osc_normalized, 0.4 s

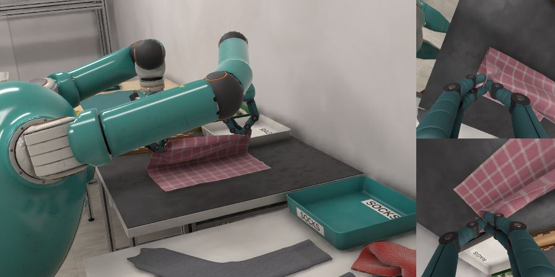R 583 31 97, 9 15 -98, -84 55 0, 0, tips 0 -9 145, 12 4 147, -12 3 147. L 351 28 97, 0 5 -100, 91 42 2, 0, tips 0 6 146, 12 -7 148, -12 -3 146. Base. Camera 49 -1191 498, 32 90 -30, 93 -36 -8

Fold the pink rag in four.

[0.005, -0.103, -0.091, 0.047, 0.020, 0.013, 1.00, 0.000, 0.000, 0.000, 0.000, 0.000, 0.000, 0.000, 0.000, 0.000, 0.010, -0.110, -0.097, 0.091, 0.007, -0.130, 1.00, 0.000, 0.000, 0.000, 0.000, 0.000, 0.000, 0.000, 0.000, 0.000, 0.000, 0.000, 0.000]
